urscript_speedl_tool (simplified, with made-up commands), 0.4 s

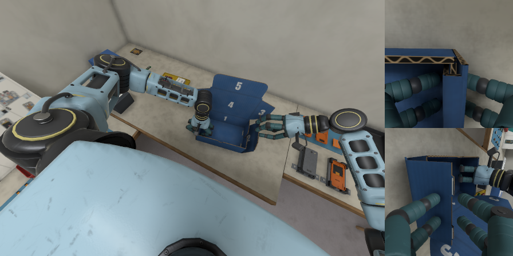R 274 459 233, -73 65 23, -61 -76 20, 23, tips 19 -19 131, 19 20 131, -19 19 131, -19 -20 131. L 35 604 285, -3 99 -11, -95 1 30, 19, tips 19 18 109, 19 -18 109, -19 -17 109, -19 18 109. Base. Head 29 63. Camera 602, 0 89 46, 100 0 0

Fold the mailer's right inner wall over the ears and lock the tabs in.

right: speedl(in_tool([-0.001, 0.063, 0.104, 0.00, 0.00, 0.00]), a=5)
right: rq_move(201)
right: set_thumb([0.000, 0.000, 0.000])
right: set_index([0.000, 0.000, 0.000])
right: set_middle([0.000, 0.000, 0.000])
right: set_ring([0.000, 0.000, 0.000])
left: speedl(in_tool([0.000, 0.001, 0.000, 0.00, 0.00, 0.00]), a=5)
left: rq_move(210)
left: set_thumb([0.000, 0.000, 0.000])
left: set_index([0.000, 0.000, 0.000])
left: set_middle([0.000, 0.000, 0.000])
left: set_ring([0.000, 0.000, 0.000])
set_base([0.000, 0.000, 0.000])
set_head([0.00, 0.00])
